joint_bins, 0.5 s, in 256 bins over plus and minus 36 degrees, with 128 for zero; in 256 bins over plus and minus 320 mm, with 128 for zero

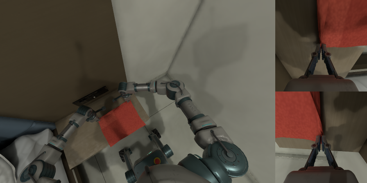R joints 94 20 -91 72 75 -77 -38, 596 -88 411, -10 0 -99, 99 3 -10, 3. L joints 97 34 -98 83 78 -73 -38, 577 188 411, -10 1 -99, -99 -1 10, 3. Torso joints 48. Base. Camera 337 -28 1283, 31 -18 -93, -51 -86 0

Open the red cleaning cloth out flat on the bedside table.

128 109 125 82 124 147 106 0 124 111 131 89 121 143 109 1 128 128 128 128
